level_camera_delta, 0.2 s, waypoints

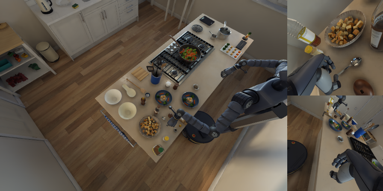R 1016 1181 819, 0 100 0, -94 0 -33, 16, tips 15 32 124, 21 63 126, 4 63 126, -13 63 121, -28 65 109. L 322 1248 274, 17 98 11, 67 -19 72, 8, tips 17 -30 106, 18 -63 108, 6 -44 74, -10 -40 66, -21 -39 60. Base. Camera 2210, 3 91 42, 100 -3 0

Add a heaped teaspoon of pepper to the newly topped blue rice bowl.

R500500500500500500499t500500500i499500500m500500500l500500500 L500518500500501500499t500501499i500500500m500500501r500499501l500500500
